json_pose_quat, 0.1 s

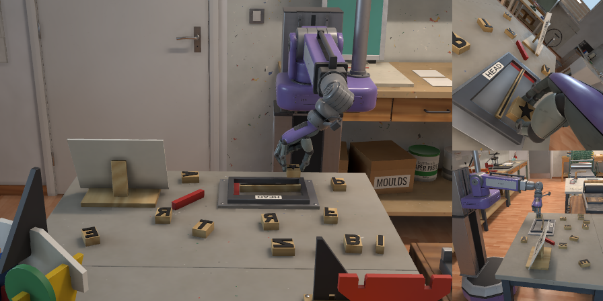R 572 -89 72, 0 -3 -100, 5 -100 3, 33, tips 14 23 122, 24 70 123, 6 71 122, -8 29 64, -17 31 57. Base. Camera 2100 -178 673, -94 -6 -34, -7 100 0
{"arm": {"position": [0.572, -0.089, 0.072], "rotation": [0.015, 1.000, 0.023, 0.001], "gripper": 0.033, "thumb": [0.014, 0.023, 0.122], "index": [0.024, 0.070, 0.123], "middle": [0.006, 0.071, 0.122], "ring": [-0.008, 0.029, 0.064], "little": [-0.017, 0.031, 0.057]}, "base": [0.000, 0.000, 0.000]}

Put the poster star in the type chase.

{"arm": {"position": [0.572, -0.090, 0.068], "rotation": [0.013, 1.000, 0.021, 0.002], "gripper": 0.018, "thumb": [0.016, 0.044, 0.116], "index": [0.023, 0.060, 0.121], "middle": [0.006, 0.060, 0.119], "ring": [-0.008, 0.029, 0.063], "little": [-0.016, 0.031, 0.057]}}
